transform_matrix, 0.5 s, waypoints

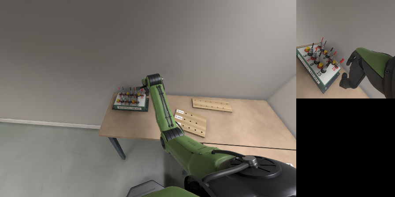R 660 -171 197, 8 0 -100, 100 -4 8, 17, tips 17 25 106, 17 69 108, 7 44 74, -10 40 66. Base. Head -17 49. Camera 125 -24 755, 63 -19 -75, -30 -96 0
matrix: 0.044 0.995 0.084 0.660 0.999 -0.044 -0.002 -0.171 0.002 0.084 -0.996 0.197; gripper: 0.017; thumb: 0.017 0.025 0.106; index: 0.017 0.069 0.108; middle: 0.007 0.044 0.074; ring: -0.010 0.040 0.066
base: 0.000 0.000 0.000
head: -0.300 0.850

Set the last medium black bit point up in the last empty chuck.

matrix: 0.045 0.996 0.080 0.659 0.999 -0.045 -0.002 -0.175 0.002 0.080 -0.997 0.197; gripper: 0.016; middle: 0.006 0.044 0.074
base: 0.000 0.000 -0.001
head: -0.297 0.850
